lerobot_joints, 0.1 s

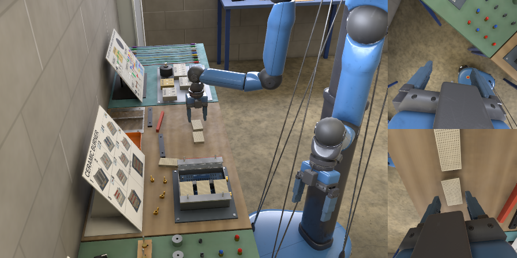R joints 36 -4 99 0 -94 -113, 344 -409 867, 0 0 -100, 97 -23 0, 62. L joints 37 -7 134 0 -110 -27, 349 416 1050, 23 18 -96, 18 -97 -14, 94. Torso joints 804. Base. Camera 932 1017 1841, -31 -77 -56, -92 38 -2
{"right_j1.pos": 36.3, "right_j2.pos": -4.5, "right_j3.pos": 98.7, "right_j4.pos": 0.1, "right_j5.pos": -94.4, "right_j6.pos": -112.9, "right_grip.pos": 66, "left_j1.pos": 36.6, "left_j2.pos": -7.0, "left_j3.pos": 133.7, "left_j4.pos": -0.2, "left_j5.pos": -109.6, "left_j6.pos": -27.3, "left_grip.pos": 100, "t1.pos": 804.2, "forward.pos": 0.0, "left.pos": 0.0, "turn_left.pos": 0.0}

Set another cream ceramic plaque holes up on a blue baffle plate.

{"right_j1.pos": 36.1, "right_j2.pos": -4.4, "right_j3.pos": 98.2, "right_j4.pos": 0.1, "right_j5.pos": -93.9, "right_j6.pos": -112.7, "right_grip.pos": 66, "left_j1.pos": 36.6, "left_j2.pos": -7.0, "left_j3.pos": 133.7, "left_j4.pos": -0.2, "left_j5.pos": -109.6, "left_j6.pos": -27.3, "left_grip.pos": 100, "t1.pos": 804.2, "forward.pos": 0.1, "left.pos": 0.1, "turn_left.pos": 0.0}
